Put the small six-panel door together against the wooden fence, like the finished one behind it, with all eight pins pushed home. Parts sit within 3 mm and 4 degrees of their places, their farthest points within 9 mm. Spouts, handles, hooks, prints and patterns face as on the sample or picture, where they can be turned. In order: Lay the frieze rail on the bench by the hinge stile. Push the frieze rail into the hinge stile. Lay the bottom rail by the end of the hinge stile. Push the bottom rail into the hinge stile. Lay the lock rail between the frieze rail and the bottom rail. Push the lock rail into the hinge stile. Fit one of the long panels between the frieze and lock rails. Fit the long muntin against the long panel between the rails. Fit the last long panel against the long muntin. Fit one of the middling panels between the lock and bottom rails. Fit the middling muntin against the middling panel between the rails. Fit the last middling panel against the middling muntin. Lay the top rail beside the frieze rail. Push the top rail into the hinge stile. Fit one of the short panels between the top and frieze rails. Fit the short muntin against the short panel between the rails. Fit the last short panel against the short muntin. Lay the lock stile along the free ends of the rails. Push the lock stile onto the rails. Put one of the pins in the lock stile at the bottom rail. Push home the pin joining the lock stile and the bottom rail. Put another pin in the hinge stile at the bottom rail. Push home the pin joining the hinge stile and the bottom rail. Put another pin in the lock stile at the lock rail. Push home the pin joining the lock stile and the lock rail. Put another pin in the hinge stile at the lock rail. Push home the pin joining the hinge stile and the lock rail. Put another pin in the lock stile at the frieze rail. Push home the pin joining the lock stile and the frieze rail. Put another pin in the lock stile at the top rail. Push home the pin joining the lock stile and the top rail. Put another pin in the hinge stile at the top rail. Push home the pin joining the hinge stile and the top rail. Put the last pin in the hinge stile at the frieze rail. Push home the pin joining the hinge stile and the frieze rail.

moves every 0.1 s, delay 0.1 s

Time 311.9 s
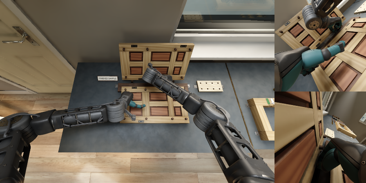C569 R548691343512598517599489497000t516538624i517554625m507544571r490540563e570619268 L486676301500600500470500405000t609459566i520458564m505460564r490462558e390612258 E500569

Ri499512499
Rt500497500i499505500
Ri500501500
hold
Ri500499500
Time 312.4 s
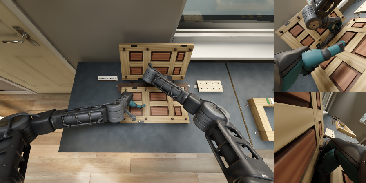C569 R548692343512598517599489497011t515529624i515566625m507544574r490540566e570619268 L486676301500600500470500405000t609459566i520458564m505460564r490462558e390612258 E500569

hold
hold
Ri500499500
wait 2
R500500500500499498500
R499500500500499497500
R498500500500499496500
R499500500500499496500
R500500500500499496500
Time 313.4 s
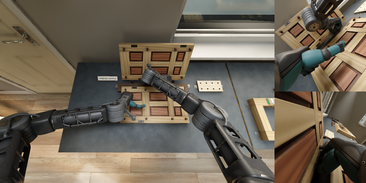C569 R548692343516597517599484498010t515529624i515565625m507544574r490540566e569619268 L486676301500600500470500405000t609459566i520458564m505460564r490462558e390612258 E500569

R500500500500499497500
R499501500500499497500
R499501500500499496500
R499500500499498496500
R499500500499498497500
